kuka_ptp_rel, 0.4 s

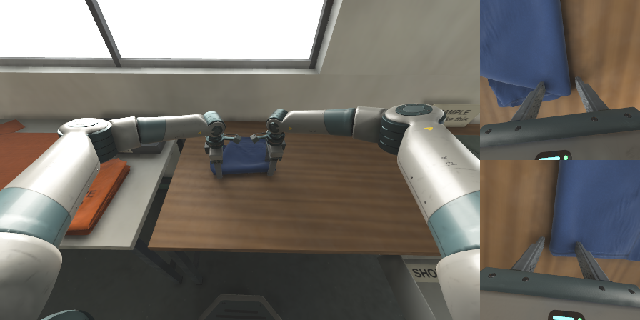R joints 87 22 -108 81 -94 68 -35, 694 -112 827, 8 1 -100, 99 10 8, 70. L joints 79 25 -95 86 -104 77 -21, 671 116 827, 8 1 -100, -99 -10 -8, 70. Torso joints 719. Base. Head 2 46. Camera 138 3 1445, 69 2 -72, 4 -100 0

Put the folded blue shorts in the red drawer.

R: PTP_REL {A1 -0.45, A2 -0.19, A3 -0.06, A4 -0.56, A5 -0.20, A6 -0.29, A7 -0.25}
L: PTP_REL {A1 -0.49, A2 -0.19, A3 -0.17, A4 -0.54, A5 -0.35, A6 -0.47, A7 -0.21}
